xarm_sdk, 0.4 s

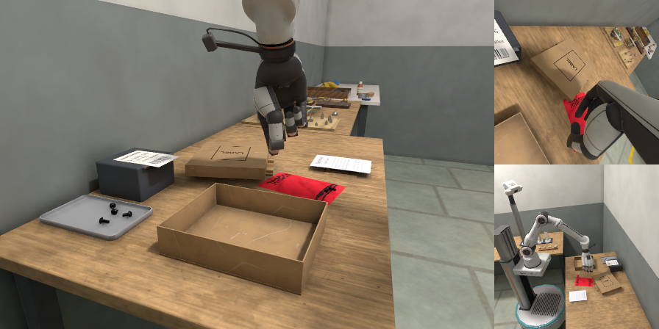R 604 15 91, -29 16 -94, 52 -80 -30, 3, tips 25 49 155, 25 85 157, 9 61 105, -14 57 94, -31 56 85. Base. Camera 303 551 283, 54 -78 -33, -82 -57 1
arm.set_servo_cartesian([603.6, 15.3, 91.4, -162.5, 8.4, 35.6])
arm.set_gripper_position(17)
arm.move_thumb(24.6, 48.9, 154.7)
arm.move_index(25.4, 84.5, 156.8)
arm.move_middle(8.9, 61.2, 104.8)
arm.move_ring(-14.1, 57.4, 93.9)
arm.move_little(-30.6, 55.7, 85.0)
base.move(0.0, 0.0, 0.0)

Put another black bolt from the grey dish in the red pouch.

arm.set_servo_cartesian([638.7, 53.4, 94.9, -156.0, 5.2, 52.3])
arm.set_gripper_position(16)
arm.move_thumb(24.7, 49.6, 154.9)
arm.move_index(25.4, 83.8, 156.7)
arm.move_middle(8.7, 61.6, 104.4)
arm.move_ring(-14.1, 57.4, 93.6)
arm.move_little(-30.2, 56.1, 84.5)
base.move(-0.1, 0.0, 0.0)
